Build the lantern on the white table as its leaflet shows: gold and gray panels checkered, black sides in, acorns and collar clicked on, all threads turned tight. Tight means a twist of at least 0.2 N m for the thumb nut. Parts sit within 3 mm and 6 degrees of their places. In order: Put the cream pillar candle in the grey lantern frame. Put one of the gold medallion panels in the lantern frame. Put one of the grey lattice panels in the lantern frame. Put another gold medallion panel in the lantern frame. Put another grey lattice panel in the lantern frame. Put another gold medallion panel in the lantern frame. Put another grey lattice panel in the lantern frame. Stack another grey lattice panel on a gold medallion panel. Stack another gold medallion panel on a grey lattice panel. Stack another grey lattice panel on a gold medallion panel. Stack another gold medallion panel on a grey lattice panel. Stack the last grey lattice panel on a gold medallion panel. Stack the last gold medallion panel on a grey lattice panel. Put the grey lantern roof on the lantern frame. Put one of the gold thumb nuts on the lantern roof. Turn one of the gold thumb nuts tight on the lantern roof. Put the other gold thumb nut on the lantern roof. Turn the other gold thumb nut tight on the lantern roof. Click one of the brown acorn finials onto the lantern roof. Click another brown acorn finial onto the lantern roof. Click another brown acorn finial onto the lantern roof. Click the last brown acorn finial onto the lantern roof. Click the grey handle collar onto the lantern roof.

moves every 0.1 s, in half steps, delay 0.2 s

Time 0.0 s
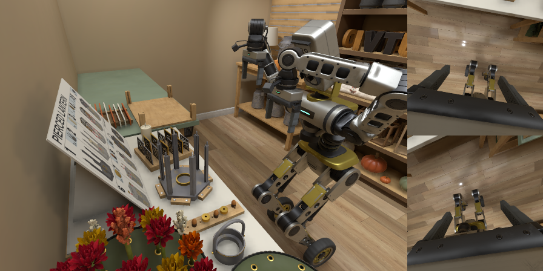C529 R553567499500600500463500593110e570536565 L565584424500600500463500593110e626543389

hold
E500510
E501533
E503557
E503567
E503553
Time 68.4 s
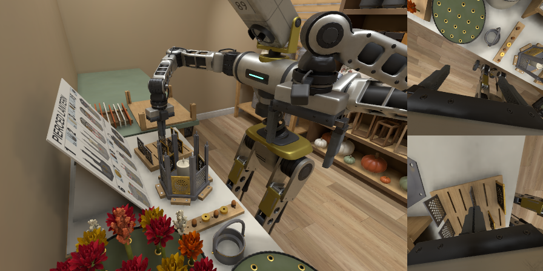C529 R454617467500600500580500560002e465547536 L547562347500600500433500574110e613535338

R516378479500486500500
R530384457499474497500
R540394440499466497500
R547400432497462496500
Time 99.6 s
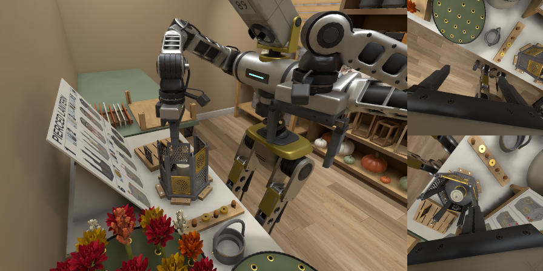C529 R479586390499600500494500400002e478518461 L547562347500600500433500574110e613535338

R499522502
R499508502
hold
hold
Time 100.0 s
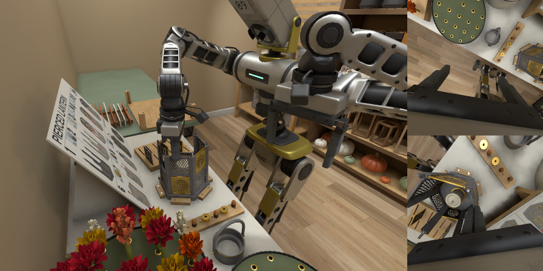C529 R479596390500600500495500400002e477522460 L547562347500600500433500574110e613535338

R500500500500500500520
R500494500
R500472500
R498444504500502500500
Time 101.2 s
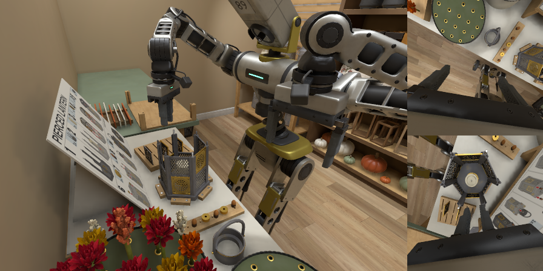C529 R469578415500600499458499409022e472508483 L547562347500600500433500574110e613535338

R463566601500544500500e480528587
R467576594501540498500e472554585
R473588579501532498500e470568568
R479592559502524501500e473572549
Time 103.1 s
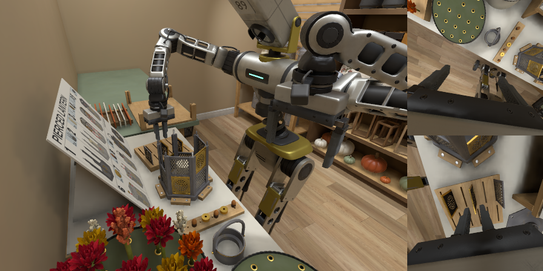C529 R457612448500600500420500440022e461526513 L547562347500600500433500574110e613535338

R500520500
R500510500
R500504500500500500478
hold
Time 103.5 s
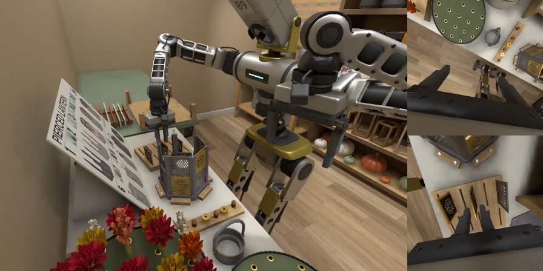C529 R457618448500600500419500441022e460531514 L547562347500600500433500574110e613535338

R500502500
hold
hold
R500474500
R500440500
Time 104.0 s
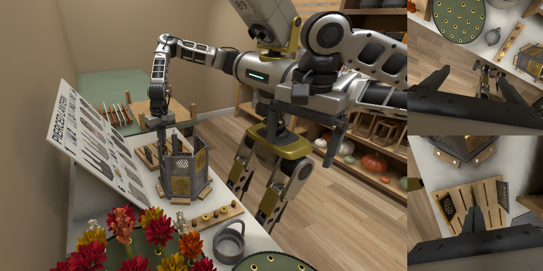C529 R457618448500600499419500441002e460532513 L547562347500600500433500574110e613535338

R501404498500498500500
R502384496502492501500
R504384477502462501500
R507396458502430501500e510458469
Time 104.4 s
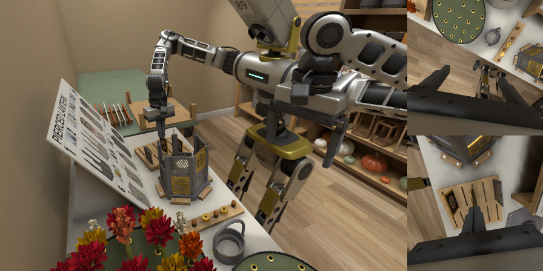C529 R457607448500600499420500441002e462527516 L547562347500600500433500574110e613535338

R509412446502408501500
R511422442501402503500
R509432441501400503500
R509436441501400503500
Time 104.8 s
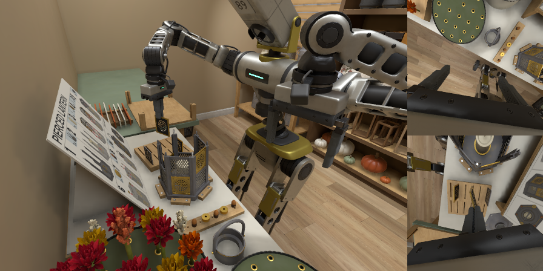C529 R459584441499600500454500411002e464518512 L547562347500600500433500574110e613535338

R510446440499400502500
R510456440498398504500
R510466440498398504500e506498448
R512476441498400504500e506500448
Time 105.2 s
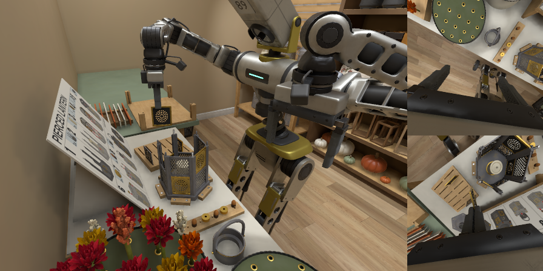C529 R461570428497600499526500403002e465516501 L547562347500600500433500574110e613535338

R512486441497400501500e503510449
R512496441497400501500e502518451
R512504441497398501500e503522449
R512510441496400500500e506522448
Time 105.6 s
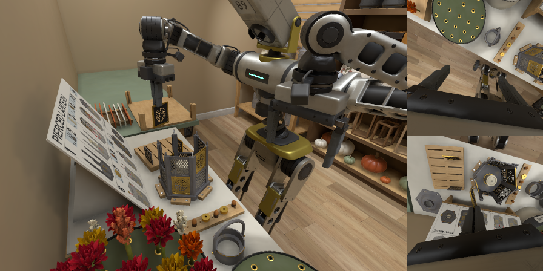C529 R464564415498600496585500447002e466517489 L547562347500600500433500574110e613535338

R511514442496404500500
R510518448497412501500
R507536467497440501500
R504550484498472499500
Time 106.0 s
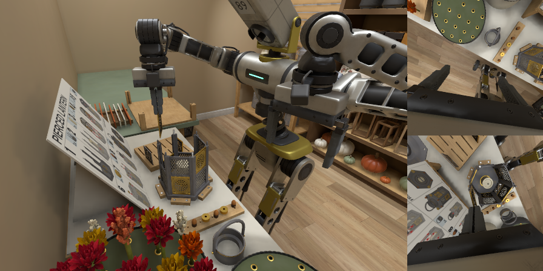C529 R467566403502600493598499518002e467522478 L547562347500600500433500574110e613535338

R502540496500490500500
R500520500
hold
hold
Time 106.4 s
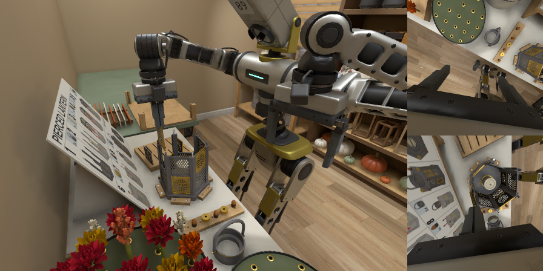C529 R468574398504600494589499545002e467527473 L547562347500600500433500574110e613535338

R500500500
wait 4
R500502500
R502506501497500501500
R501510503
R498510504
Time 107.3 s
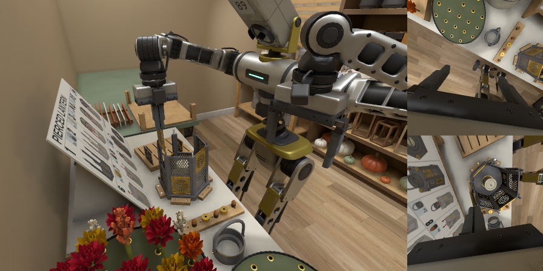C529 R468575398504600494589500545002e467527473 L547562347500600500433500574110e613535338

R496510503
R500510500504500502500
R501510498506500501500
R502508496505500503500
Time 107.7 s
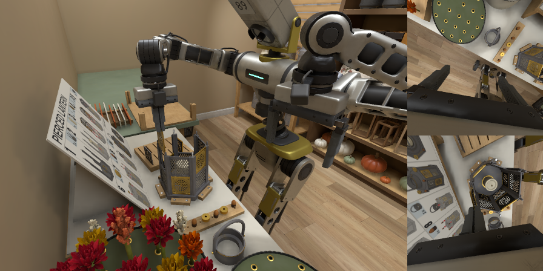C529 R468577398503600492589500545002e466528475 L547562347500600500433500574110e613535338

R502508496505500503500
R502506496
R501502498
hold
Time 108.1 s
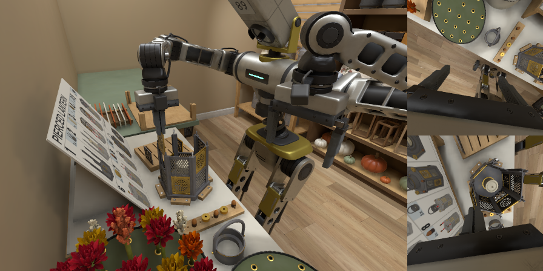C529 R468579398502600496589500545002e467529472 L547562347500600500433500574110e613535338

hold
R501528498504500502500
R502558496505500503500
R502574496
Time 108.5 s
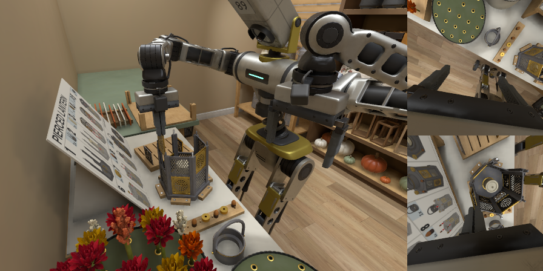C529 R468580398501600497589500545002e467529471 L547562347500600500433500574110e613535338

R501568498
R500546500500500500500
R500522500
R500508500
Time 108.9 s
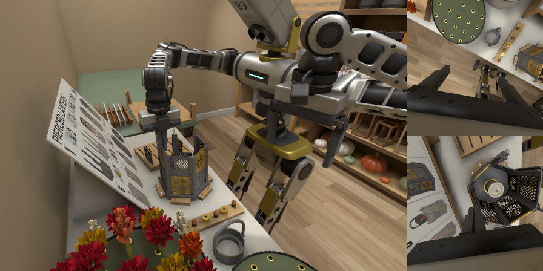C529 R468595397500600499589500545002e467535470 L547562347500600500433500574110e613535338

hold
hold
R500502500500500500520
R500496500
R500472500
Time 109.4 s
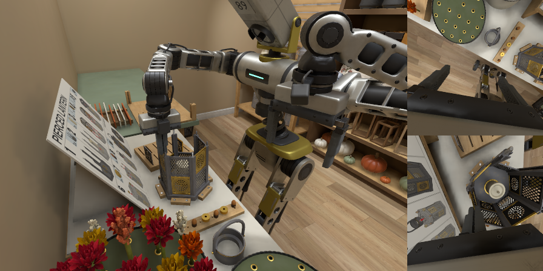C529 R468596397500600500589500545003e466536469 L547562347500600500433500574110e613535338

R498442504
R490416518500498500500
R480410537501496498500
R460438569501492498500
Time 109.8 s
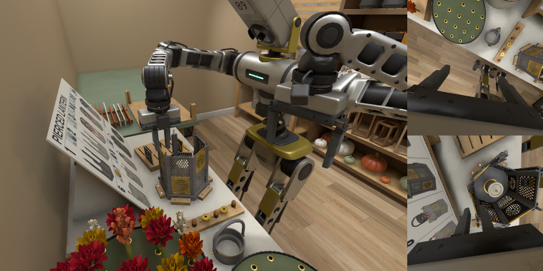C529 R468590397499600500589501545022e467533470 L547562347500600500433500574110e613535338

R445482595500488500500
R441526602500488500500
R445558595500490500500e476526594
R452580583501490498500
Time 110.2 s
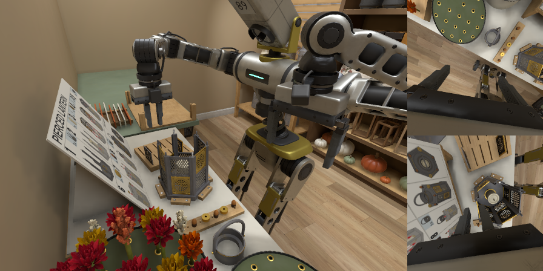C529 R460577411500600499586500550022e463528483 L547562347500600500433500574110e613535338

R457592574501490498500
R462594568500492500500
R467590560500494500500
R478578540502496501500
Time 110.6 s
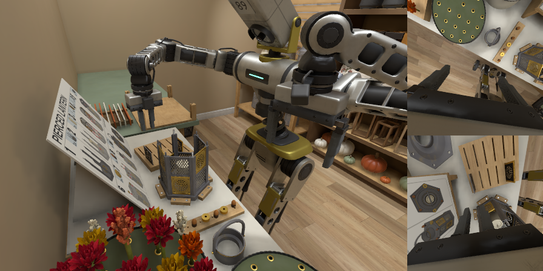C529 R448596431501600499582500557022e458538504 L547562347500600500433500574110e613535338

R488562518
R496538507
R499518502
R500506500
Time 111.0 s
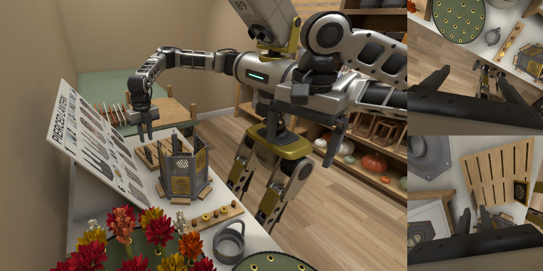C529 R444611438500600500580500560022e458545508 L547562347500600500433500574110e613535338

hold
hold
hold
hold
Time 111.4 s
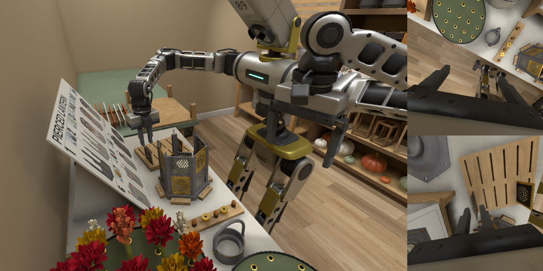C529 R444612438500600500581500559022e458545508 L547562347500600500433500574110e613535338

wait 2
R498514499
R496528500500498500500
R497530501
R500520500
R500510500
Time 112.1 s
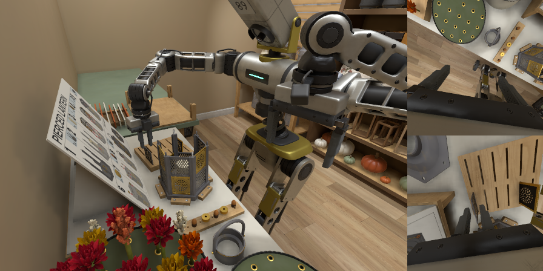C529 R443616438500600500580500560022e457546508 L547562347500600500433500574110e613535338

R500504500500500500478
hold
R500502500
hold
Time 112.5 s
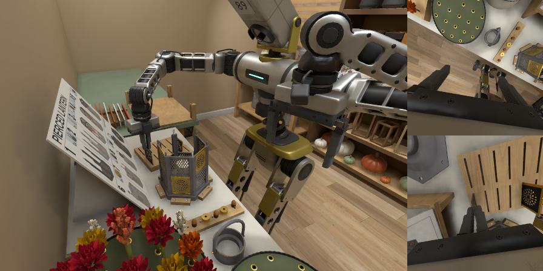C529 R443618438500600500580500560002e457548507 L547562347500600500433500574110e613535338

hold
R500474500
R500444500e502468505
R500410500e503452506
R501390498500498500500
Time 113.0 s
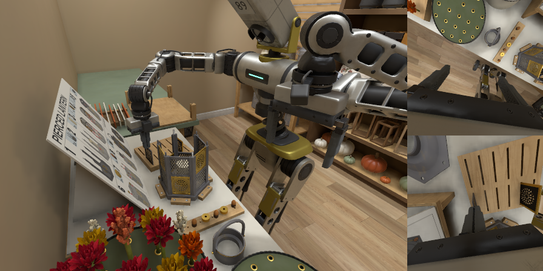C529 R443615438500600500580500560002e457547508 L547562347500600500433500574110e613535338

R507376492498484499500
R514376483499466497500
R524390472499440497500
R535406462499418497500
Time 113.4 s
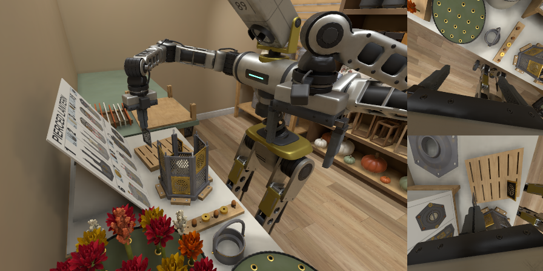C529 R444591437500600499575501566002e458537509 L547562347500600500433500574110e613535338

R539426458499408497500
R540442456499404497500
R538460457500404496500e506484451
R538472457500404496500e507486449
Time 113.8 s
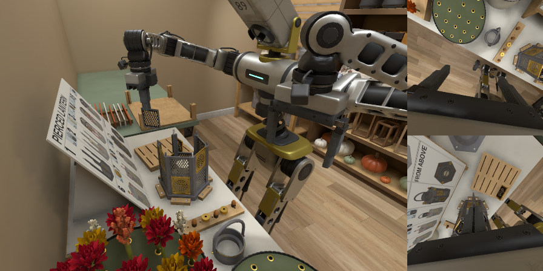C529 R453571428503600500515500599002e460528499 L547562347500600500433500574110e613535338

R538486457500404496500e508494448
R539496458500404496500
R536504460502408496500e510502448
R531512465502418496500e513490459
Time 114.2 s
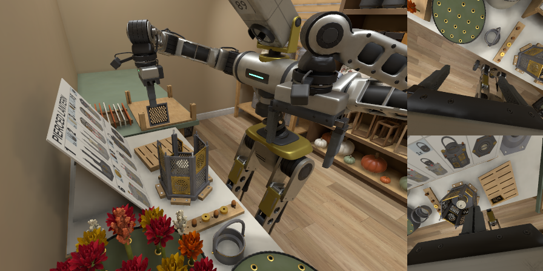C529 R460567420505600503454500589002e462527491 L547562347500600500433500574110e613535338

R521534478501446498500e506502473
R510548490500474500500e498516492
R501540498
R500518500
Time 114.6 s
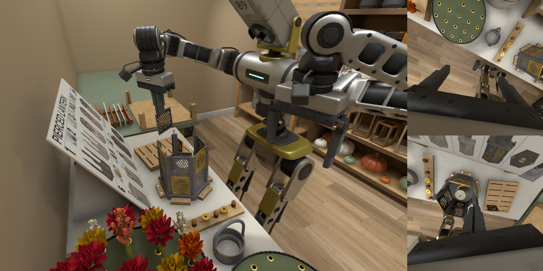C529 R466572414505600507417500556002e464526482 L547562347500600500433500574110e613535338

R500504500
hold
hold
R500500500
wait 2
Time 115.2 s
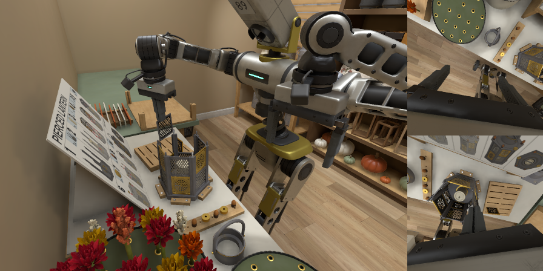C529 R466575414505600507416500555002e463529482 L547562347500600500433500574110e613535338

hold
R498500499
R499500497
R499504497
R501508498
R498510499
R497510496
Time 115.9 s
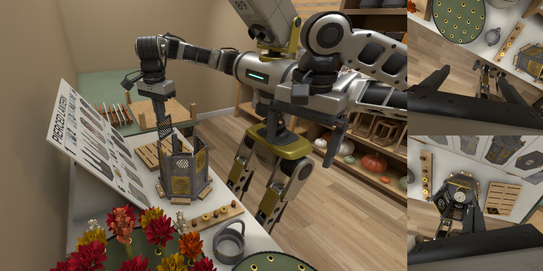C529 R466576413505600507416500555002e463529482 L547562347500600500433500574110e613535338

R499510497499500502500
R502510501496500503500
R501510503494500503500
R501508503494500503500
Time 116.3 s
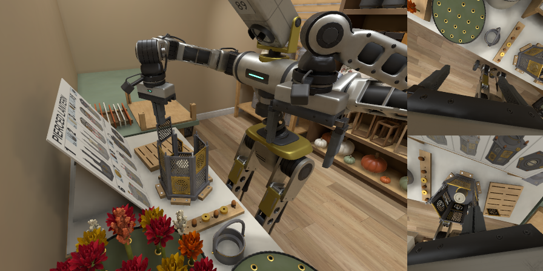C529 R466578413504600507416500554002e463530481 L547562347500600500433500574110e613535338

R501506503495500504500
R502504501
hold
hold
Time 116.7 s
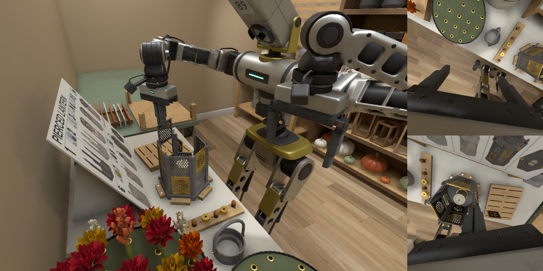C529 R466580414501600503416500555002e462531484 L547562347500600500433500574110e613535338

R500500500
R500510500497500501500
R501538503496500503500
R501562503496500503500
R499570502497500501500
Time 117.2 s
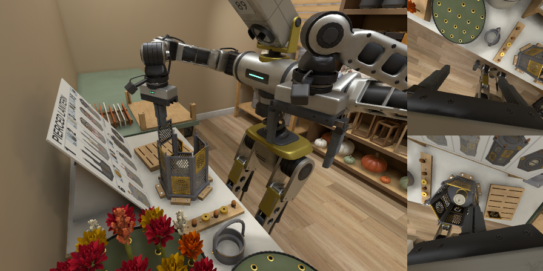C529 R466581414501600502416500554002e462531485 L547562347500600500433500574110e613535338

R500560500
R500538500
R500518500
hold
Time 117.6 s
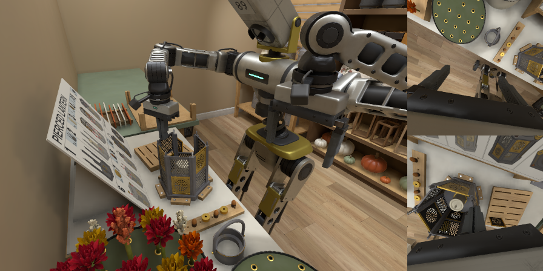C529 R466594414500600500416500554002e460538486 L547562347500600500433500574110e613535338

R500502500
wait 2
R500502500500500500520
R500496500
R500474500
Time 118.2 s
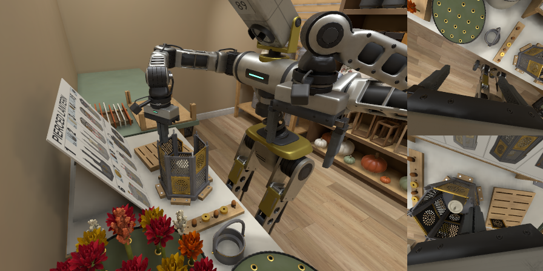C529 R466596414500600500416500554002e460539486 L547562347500600500433500574110e613535338

R501448503500504500500
R503434520500526500500
R504438543500552500500
R506464563500574500500e498470558
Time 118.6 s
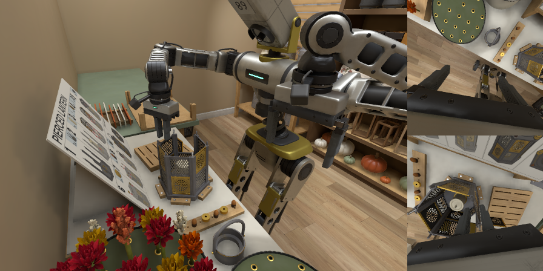C529 R466591414500600500417500555022e460536486 L547562347500600500433500574110e613535338

R508494573500588500500e498480570
R509512576500596500500
R509520576501598498500
R509526576501596498500
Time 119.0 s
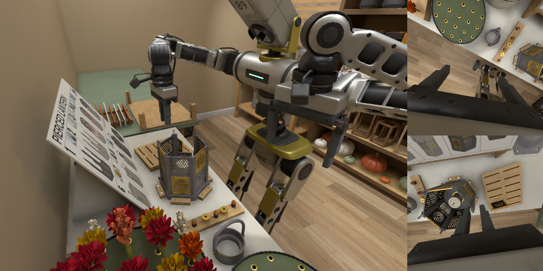C529 R467583426500600500454500589022e460530498 L547562347500600500433500574110e613535338

R508532577501596498500
R507542575500596500500e511510575
R508554573500594500500
R507570566500582500500
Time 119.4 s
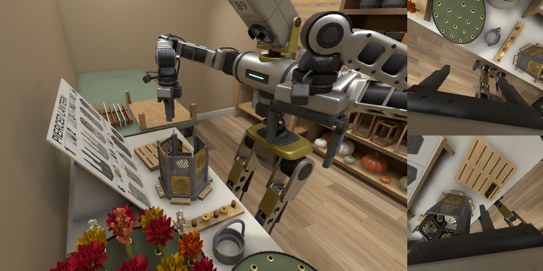C529 R469588443500600500524500597022e460532515 L547562347500600500433500574110e613535338

R505584553501566498500
R503580531501542498500
R502564513500518500500
R501540503
